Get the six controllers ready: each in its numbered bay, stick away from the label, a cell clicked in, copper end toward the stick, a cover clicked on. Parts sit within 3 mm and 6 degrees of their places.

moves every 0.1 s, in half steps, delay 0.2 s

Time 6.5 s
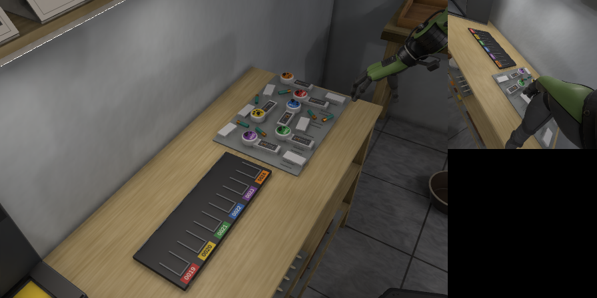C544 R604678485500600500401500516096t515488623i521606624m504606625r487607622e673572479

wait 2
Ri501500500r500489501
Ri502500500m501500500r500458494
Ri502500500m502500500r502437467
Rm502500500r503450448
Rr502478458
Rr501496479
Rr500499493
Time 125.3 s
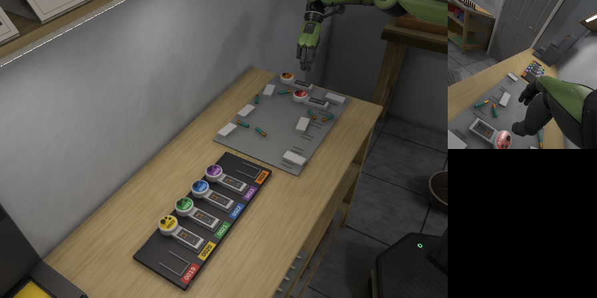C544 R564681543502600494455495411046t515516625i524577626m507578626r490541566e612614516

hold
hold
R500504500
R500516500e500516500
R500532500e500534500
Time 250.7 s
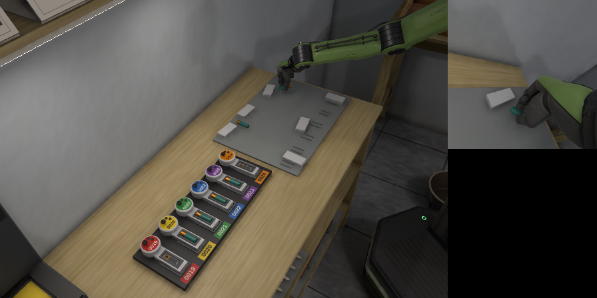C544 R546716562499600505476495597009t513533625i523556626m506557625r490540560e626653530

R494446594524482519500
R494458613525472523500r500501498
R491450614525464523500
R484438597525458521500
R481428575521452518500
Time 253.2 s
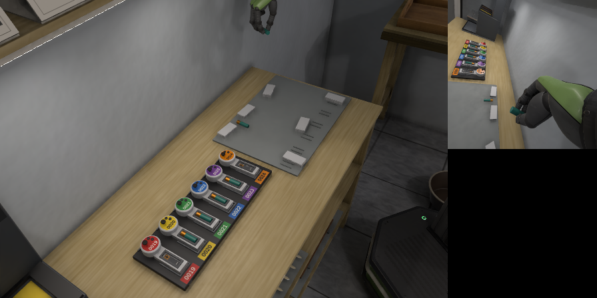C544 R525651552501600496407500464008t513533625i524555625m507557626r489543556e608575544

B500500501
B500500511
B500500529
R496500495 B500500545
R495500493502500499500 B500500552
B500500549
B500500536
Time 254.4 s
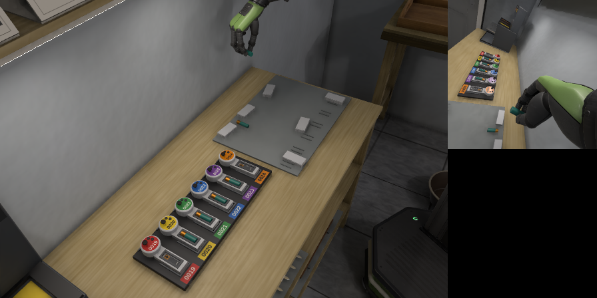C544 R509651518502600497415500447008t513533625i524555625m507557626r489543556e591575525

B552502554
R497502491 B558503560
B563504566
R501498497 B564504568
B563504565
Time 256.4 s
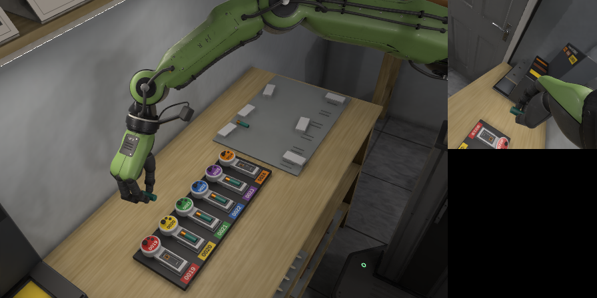C544 R451651377504600498449500414008t514533625i524555625m507557625r489543556e522575422

R499518498e500518500
R500528500e500528500
R500536500e500536500
R500546500e500542500
R500554500e500546500
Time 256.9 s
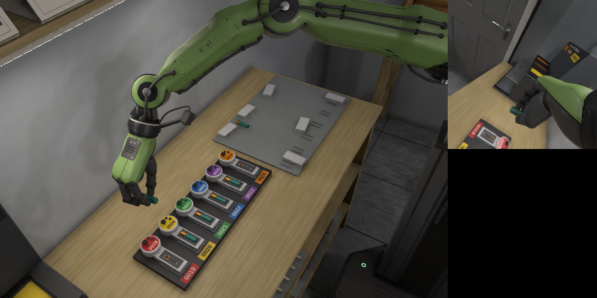C544 R451655377503600498449500414008t514533625i524555625m507557625r489543556e522578422

R500552500e500546500
R500548500e500544500
R499548498e500544500
R499546498e500544500
R497544499e500544500
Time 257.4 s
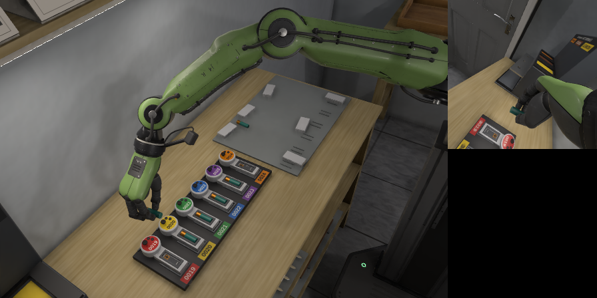C544 R451668377503600498449500414008t514533625i524555625m507557625r489543556e522591423

R498542501m498489494e500544500
R500546500e500544500
R499546498e500544500
R499546498e500544500
R497544499t502518494m500491495e500544500
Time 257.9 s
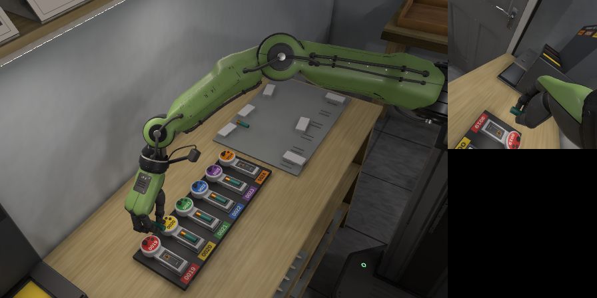C544 R451681377503600498449500414008t514532625i524555625m506556625r489543556e522604423

R498546501e500544500
R500544500e500544500
R500544500e500544500
R499540498e500542500
R499532498e500540500
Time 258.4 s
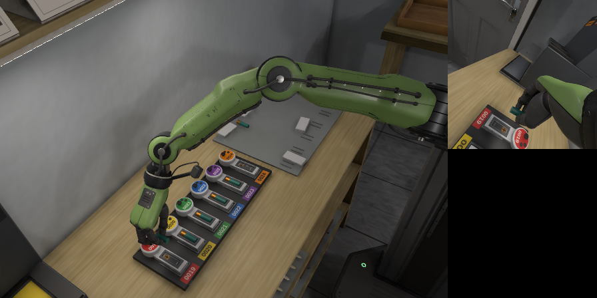C544 R451693377503600498449500414008t513532625i524555625m506556625r489543556e522616423

R500520500e500528500
R500508500e500512500
hold
R502500499
hold
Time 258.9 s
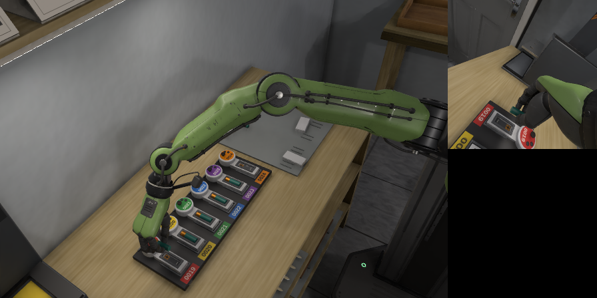C544 R451701377504600498449500414008t513532625i524555625m506556625r489543556e522624422

hold
R506510500499502498500
R513522500
R517540500498504501500
R520554501499506503500
R515554501504506505500
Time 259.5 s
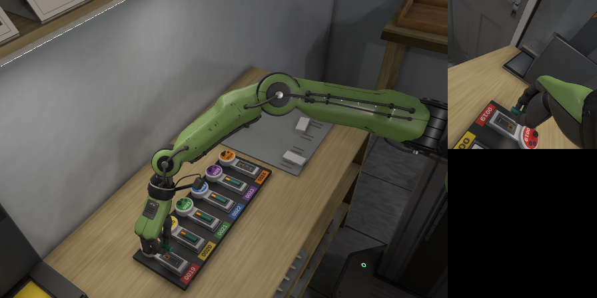C544 R452703377504600498449500414008t513532625i524555625m506556625r489543556e522625423

R506542500507506508500t501518495m500491496
R501528497507504506500
R502516499
R502508499503500501500
R500504500
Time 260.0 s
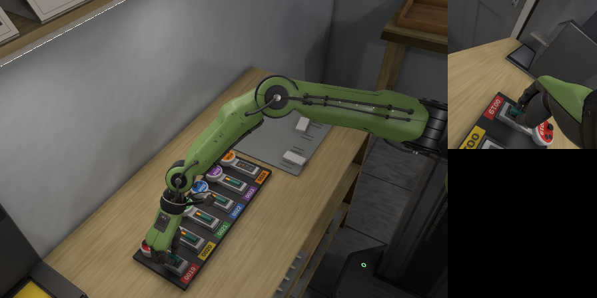C544 R455714377500600500445500417008t513532625i524555625m506556625r489543556e522627424

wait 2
Rt501509498i499496499m499495498
Rt501500500i500501500m500499500
Rt500499500i500502500m500501500
Rt500498500i500503500m500503500
Rt500497500i500504500m500504500
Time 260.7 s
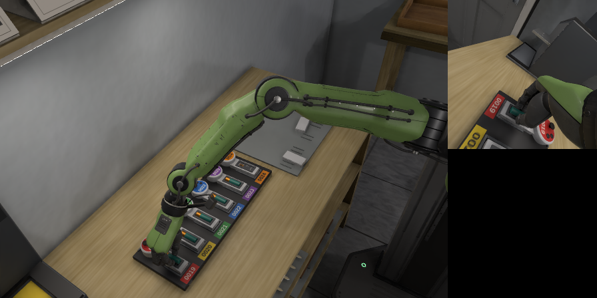C544 R455716377499600502444501417010t513531625i524555625m506557625r489543556e522627423

Rt501496499i500507500m500506500r500499502
Rt502499499i500508500r501498506
Rt502501499i500505500r501497507
Ri500501500r500498506
Rt501502500r500499504
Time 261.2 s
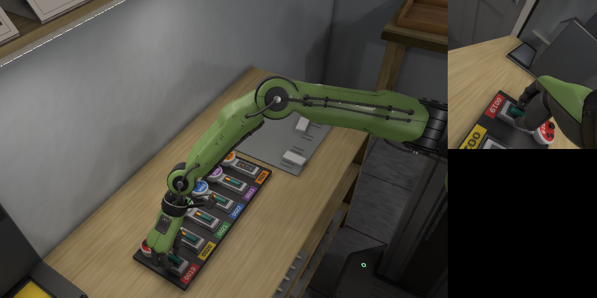C544 R455716377499600502444501417020t513527625i524563625m507563625r490542558e522627423

Rr500500503
hold
R501492502497500499500
R502480506494496496500
R505478515493494492500
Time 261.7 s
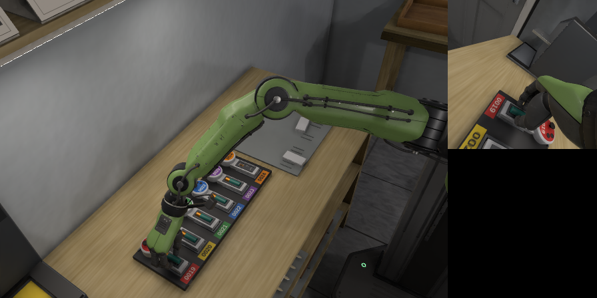C544 R455716377499600502444501417019t515530625i524564625m507564625r490540566e522627423

R509488524494492489500
R508498521497494492500
R505508509499500498500
R505512502
R507516502
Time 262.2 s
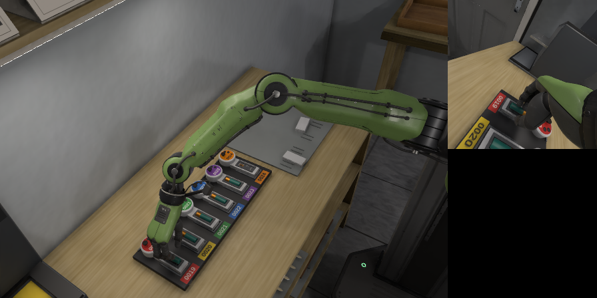C544 R457713381505600497449500414019t515530625i524564625m507564625r490540566e522628428

R509518501502500499500
R509520501m500500501
R511518502
R510516503i500498500
R505508502i500497500m500502502
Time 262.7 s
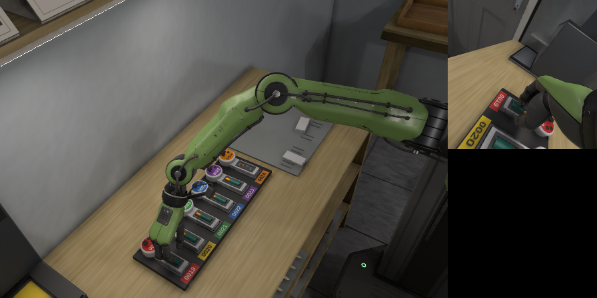C544 R457715381504600497447500415018t515530625i524565625m506562624r490540566e522629429

R500496500m500503502
R496486499501498496500
R496476499498496494500m500503501
R498478501498496494500i500501500m500500499
R500488500i500501500m500499499
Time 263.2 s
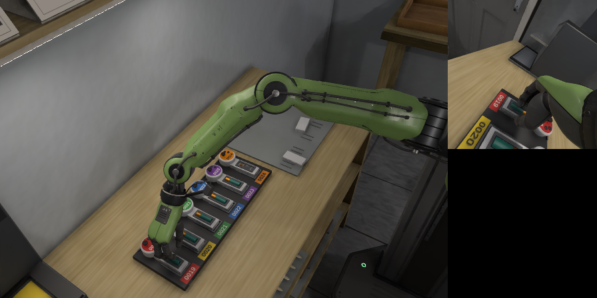C544 R457713382506600497448500415019t515530625i524563625m506564626r490540566e522628428

hold
hold
hold
R500486500499498498500t500499500i500501500m500501500
R500470500499492496500
R503450503497480497500i500501500
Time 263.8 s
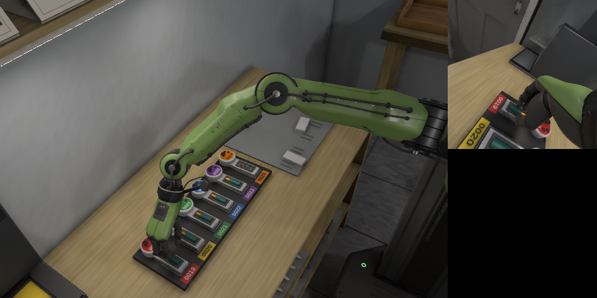C544 R457711381508600496450501414019t515530625i524563625m506564625r490540566e522628428

R507434506498466501500
R512434510498456505500
R516440513496452508500
R516452513497458510500
R515460512496464508500
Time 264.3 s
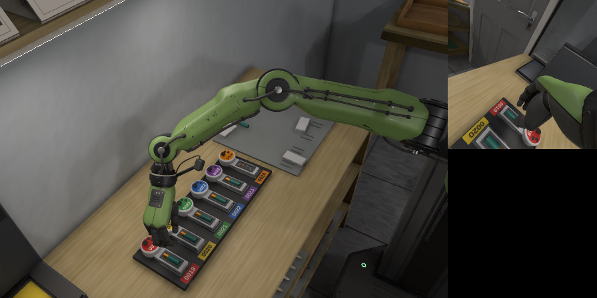C544 R458699382510599496467500406021t515529625i524564625m506565625r490540566e523626427

R512472509498474505500
R508484505499484503500
R503492501
hold
R502500499
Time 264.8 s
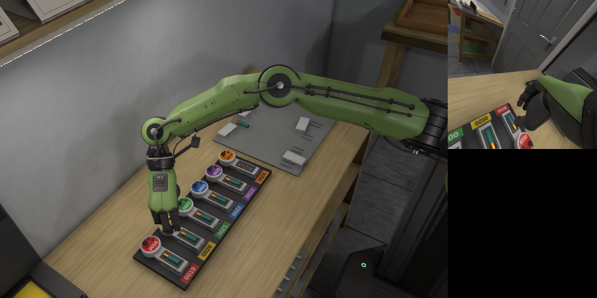C544 R461688386504600495501495400021t515529625i524565625m506565625r490540566e523624428

hold
B500500499
B498500493
B495500481
B491500469
R500498506 B488500458
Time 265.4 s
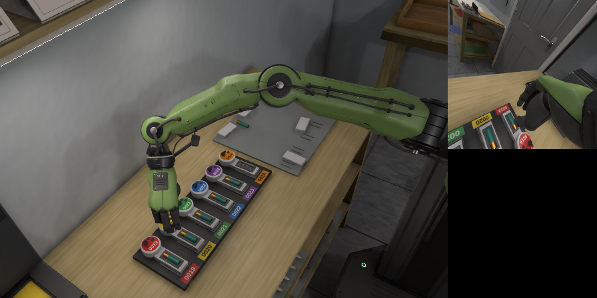C544 R461688387504600496500496400021t515529625i524565625m506565625r490540566e523624429

B485501449
R501498504 B483501440
B481501435
B480501431
B479501428
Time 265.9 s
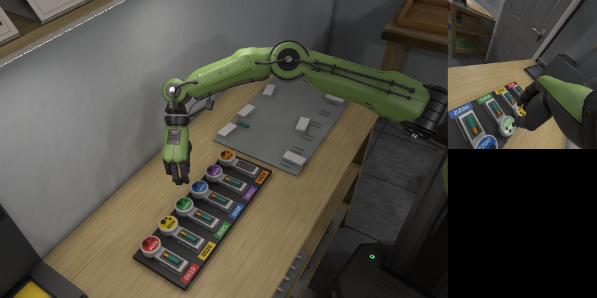C544 R465688428503600495482496402021t515529625i524565625m506565625r490540566e534624457

B480501427
B481501431
R499500498 B483501436
B485501444
B488501454
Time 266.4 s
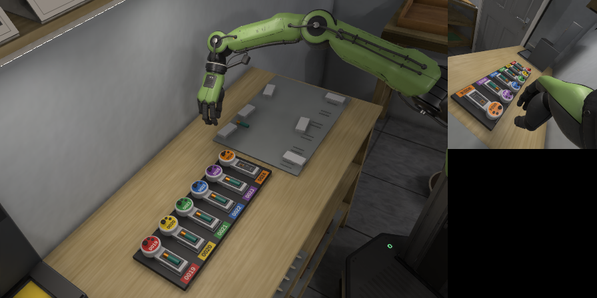C544 R486688486502600494456495410021t515529625i524565625m506565625r490540566e560624495

R499500496 B491501465
B494500477
R496500495 B498500489
R496500495
hold
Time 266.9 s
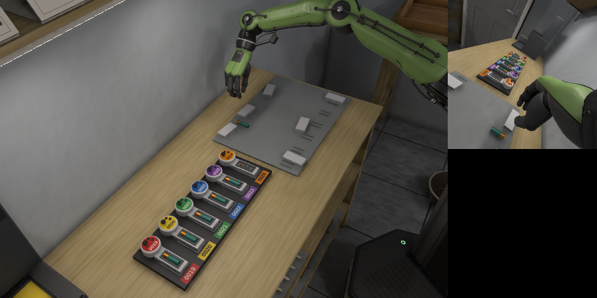C544 R504688515500600494443495418021t515529625i524565625m506565625r490540566e578624513

hold
hold
hold
hold
hold
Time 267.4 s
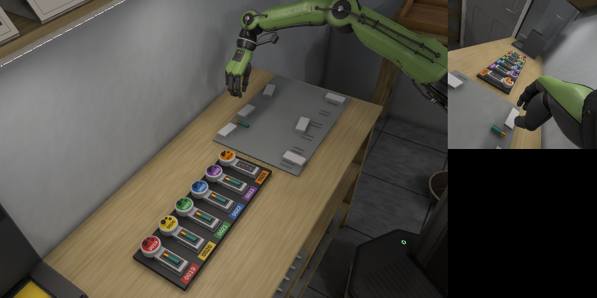C544 R504688515501600494443495418021t515529625i524565625m506565625r490540566e579624513

R500504500
R500516500e500518500
R500534500e500536500
R500546500e500546500
R500552500e501546502
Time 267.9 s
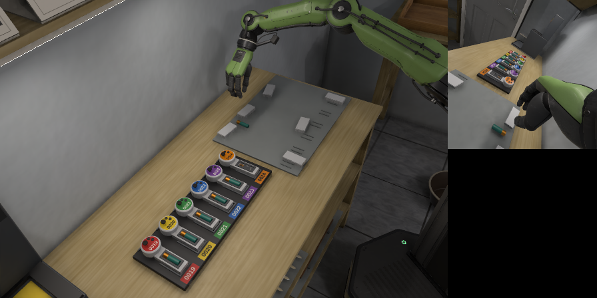C544 R504689515500600494442496418021t515529625i524565625m506565625r490540566e579625513

R500550500e501546502
R500540500e500544500
R497526499e499534498
Re499514498
hold
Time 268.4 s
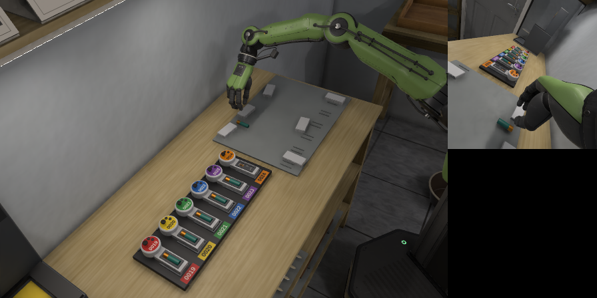C544 R504701515501600494442496418021t515529625i524565625m506565625r490540566e579638513

hold
hold
hold
R504510501
R507522502
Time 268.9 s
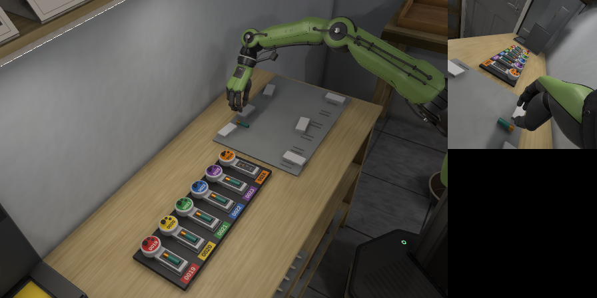C544 R504703515500600494443495418021t515529625i524565625m506565625r490540566e579640513

R511544500
R513560500503502501500
R511566500503504501500
R506560500505506502500
R502542499505506502500
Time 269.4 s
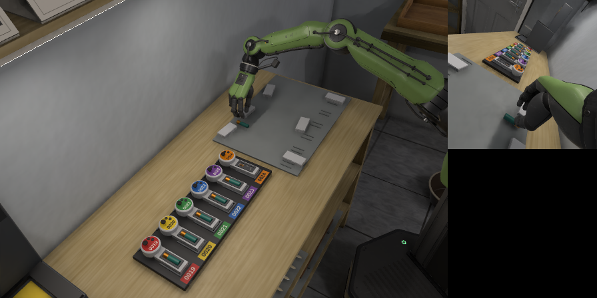C544 R506712515500600495442496419021t515529625i524565625m506565625r490540566e580643515

R499526498503504503500
R499514498
R502506499
R500502500
R500502500500502500500
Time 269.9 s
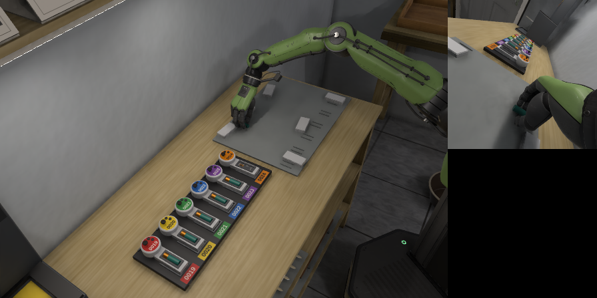C544 R506723515498600498439497421021t515529625i524565625m506565625r490540566e581645517

hold
hold
Rt500499500
Rt500505500i500495500m500495500
hold
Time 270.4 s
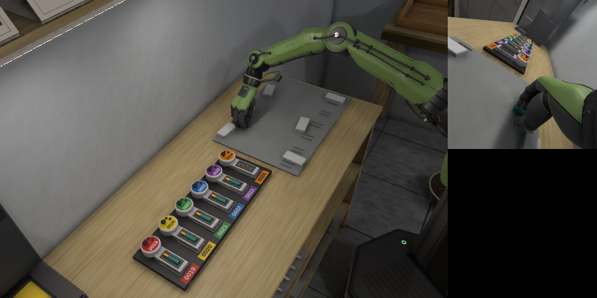C544 R506723515498600498438497421021t515529624i524565625m506565625r490540566e581645517

Ri500495500m500495500
Rt500507500i500495500m500495500
Rt500507499i500495500m500495500
Rt500509499i500494500m500494500
Rt500508498i499498499m500498499
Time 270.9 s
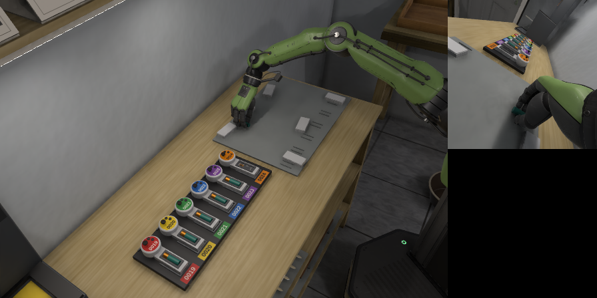C544 R506722515498600498438497421014t515531625i524559625m506559625r490540566e581645517

Rt501514496i499496498m500496497r500500499
Rt501520493i498494497m499494496r500500497
Rt502522493i498493497m499493496
R500498500i498492497r500500497
R500490500497498499500t502520493m500492496r500500497
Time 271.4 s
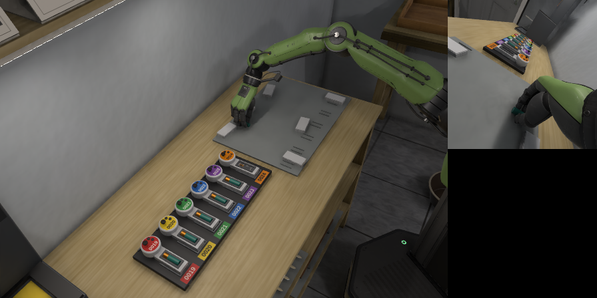C544 R506722515498600498438497421009t515532625i524556625m506557625r490540565e581645517

R496470501
R494448502496496499500t501519494r500500497
R487428494496496499500
R477414477497496497500r500501497
R471428443499496498500
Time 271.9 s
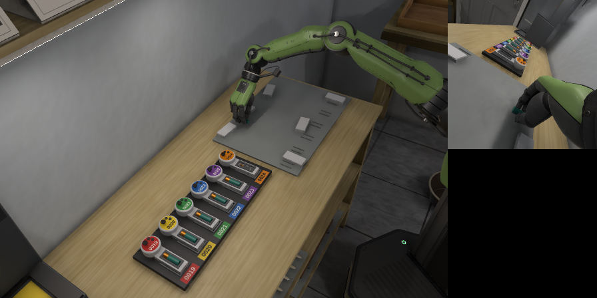C544 R506717516499600496440496420008t515534625i524557625m507557625r490540560e581644516

R471464402500496500500
R478490376500496500500r500501499
R488498368500496500500
R499498368500496500500
R512498370502496499500r500501499
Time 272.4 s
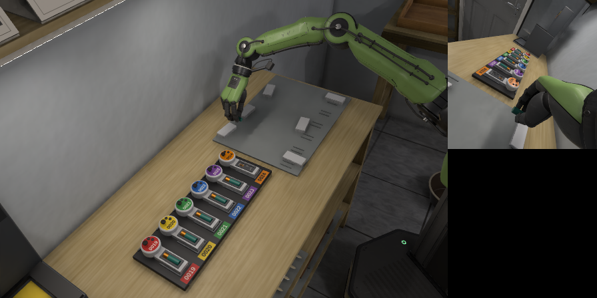C544 R499703497501600494443496418008t515534625i524557625m507557625r490541557e577634508

R523500381
R527502399501498502500
R526502425501498502500
R521500452
R512500474
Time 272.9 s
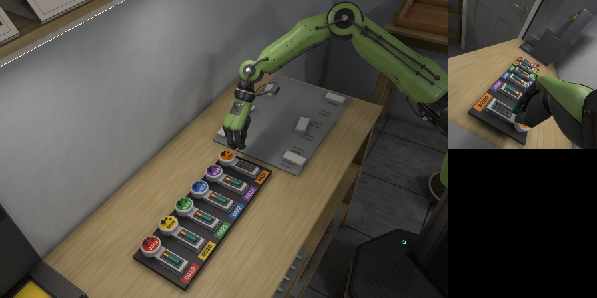C544 R502703464501600496446498416008t515534625i524557625m507557625r490543556e575622499

R505500492
hold
hold
R504508501
R506520500
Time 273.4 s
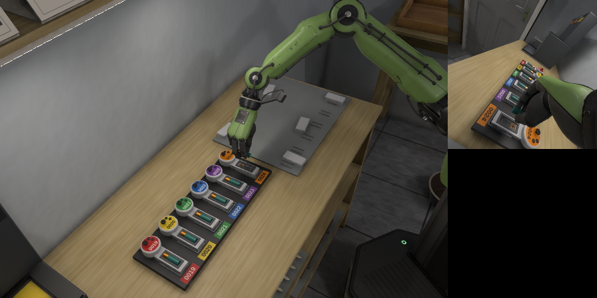C544 R505703457501600497446498416008t515534625i524557625m507557625r490543556e575619497

R508536499504498501500
R508548499509496501500
R506544498511498502500
R501534497510498503500
R501522497507498502500
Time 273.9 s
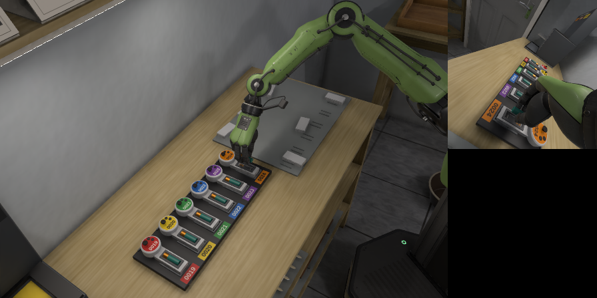C544 R506709458501600499447499415008t515534625i524557625m507557625r490543556e574621497

R501514497
R500504500502500499500
R500502500502500499500
hold
hold
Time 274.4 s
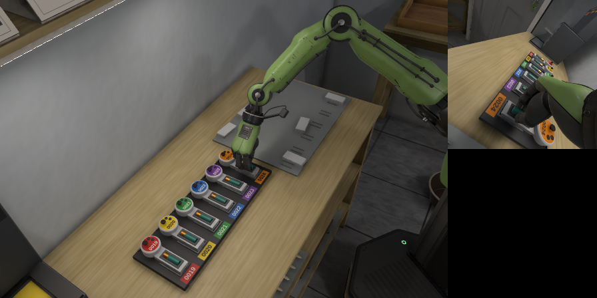C544 R507716457500600505448504415008t515534625i524557625m507557625r490543556e572622494

hold
Rt501510497i499496498m499496498
Rt501500500i500499500m500499500
Rt500498500i500502500m500501500
Rt500498500i500503500m500503500
Rt500497500i500505500m500504500
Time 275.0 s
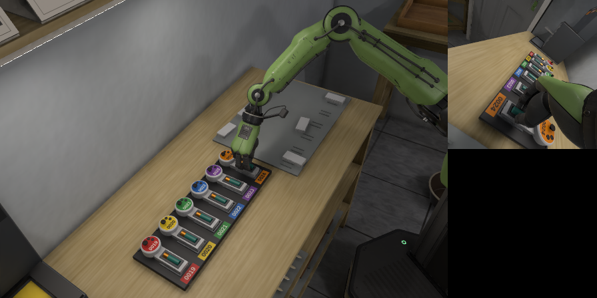C544 R506716457500600506448505415011t515532626i524557625m507558625r490543556e571622494

Rt500496499i500506500m500505500r500499502
Rt500498499i500506500m500503500r500499505
Rt500501499r500499506
Ri500501500r500499506
Ri500499500r500499505
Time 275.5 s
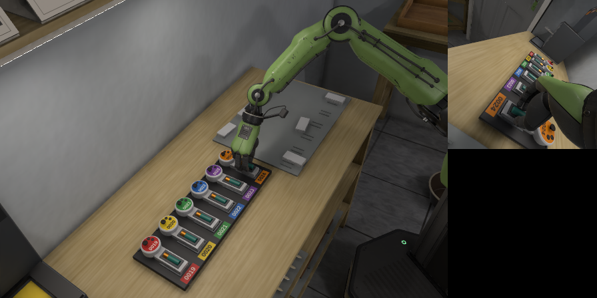C544 R506716457500600506448505415021t515528625i523564625m507563625r490542559e571622494

Rt500501500
Rr500499502
R501494502497500499500
R501480508495498498500r500500501
R502476516492496496500
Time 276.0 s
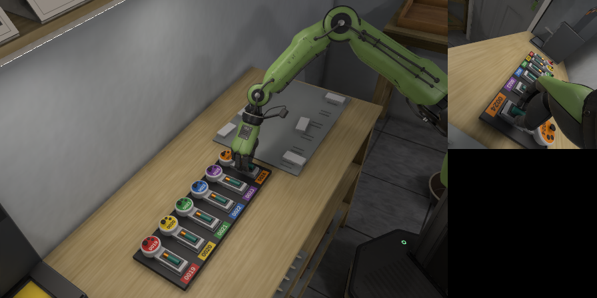C544 R506716457500600506448505415019t515530624i523564625m507563625r490540565e571622494

R504486524492496496500
R504500522
R502508510
R503512501
R504516499
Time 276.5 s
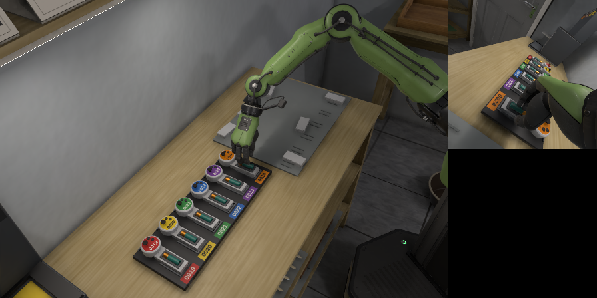C544 R507713462502600500450501413018t515530624i523564625m507563625r490540566e573624499

R506520500502500499500m500501500
R507522502
R506518500i501499501
Ri501498501m500501501
R504510501
